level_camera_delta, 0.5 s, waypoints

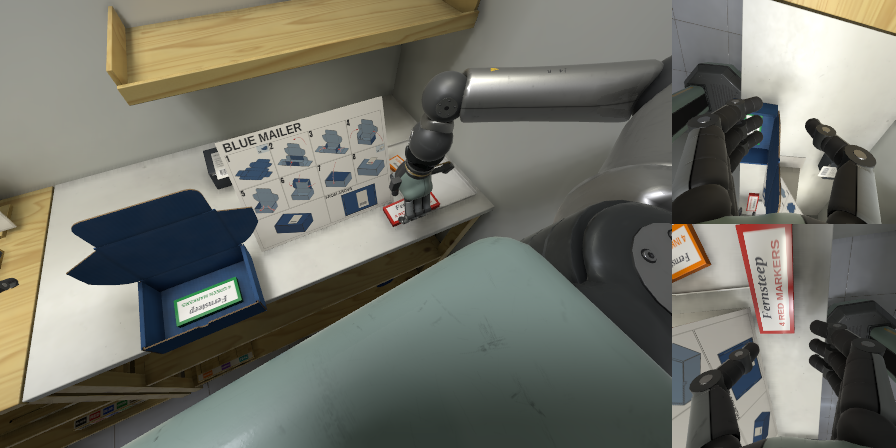R 175 566 418, 1 99 12, 39 10 -91, 58, tips 0 -39 145, 23 38 147, 0 37 147, -23 38 146. L -544 394 159, 1 100 6, -51 -5 86, 49, tips 0 34 145, 23 -33 146, 0 -33 146, -23 -33 146. Base. Head -29 58. Camera 669, 0 85 53, 100 0 0

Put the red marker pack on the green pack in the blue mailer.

R551521548493504480527t500487500i500513500m500513500r500513500 L500500501500500500501t500499500i500499500m500500500r500500500 B500500500 E500500
